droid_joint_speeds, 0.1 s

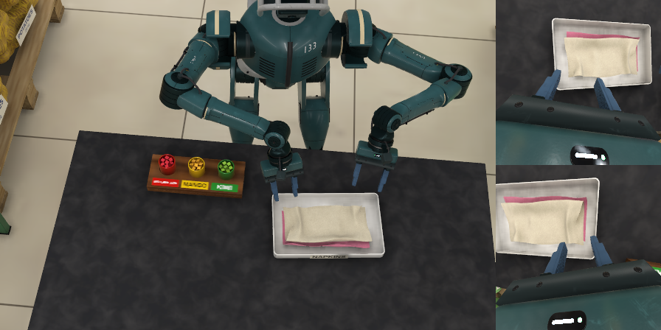R joints 113 21 -106 94 -88 67 61, 530 -21 111, 39 14 -91, 23 -97 -5, 45. L joints 94 59 -79 114 -102 77 43, 509 215 127, 50 -17 -85, -25 -97 4, 64. Torso joints 267. Base. Camera 1416 -161 1812, -50 2 -87, 2 100 1

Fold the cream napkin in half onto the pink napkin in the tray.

[0.16, 0.66, 0.02, 0.50, 0.05, 0.11, -0.18, 0.37, 0.08, 0.49, 0.17, 0.38, 0.27, 0.13, -0.11, 0.36, 0.000, 0.000, 0.000, 0.00]
